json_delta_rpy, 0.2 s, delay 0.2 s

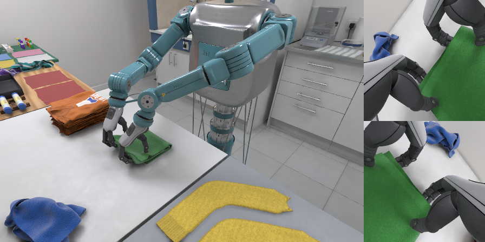R 617 -62 855, -20 -4 -98, 95 23 -20, 49, tips 15 15 124, 21 78 125, 4 79 126. L 618 64 856, -20 4 -98, -95 24 20, 48, tips 15 -15 125, 21 -78 125, 4 -79 125. Base. Camera 895 589 1364, -58 -61 -54, -72 69 0

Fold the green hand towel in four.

{"right": {"position": {"x": 2.1, "y": -0.3, "z": 0.1}, "rotation": {"roll": 0.5, "pitch": -0.7, "yaw": 0.0}}, "left": {"position": {"x": 1.2, "y": -0.5, "z": 0.7}, "rotation": {"roll": -0.2, "pitch": -0.9, "yaw": 0.0}, "grip": 0.51}}
